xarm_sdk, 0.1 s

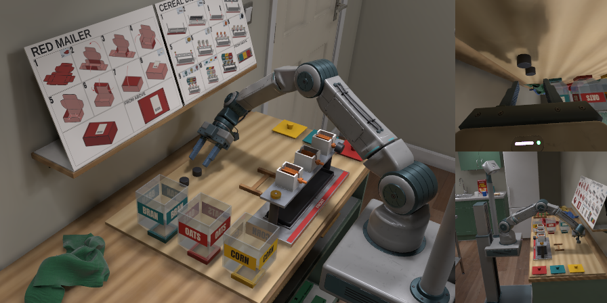R 696 33 77, 9 79 -61, -99 11 -1, 50. Base. Camera -115 1111 967, 46 -71 -54, -82 -57 4
arm.set_servo_cartesian([696.4, 33.1, 77.3, -179.4, 52.5, -96.1])
arm.set_gripper_position(389)
base.move(0.0, 0.0, 0.0)

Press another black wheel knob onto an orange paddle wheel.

arm.set_servo_cartesian([699.1, 45.8, 66.1, -179.4, 52.5, -96.5])
base.move(0.1, 0.0, 0.0)
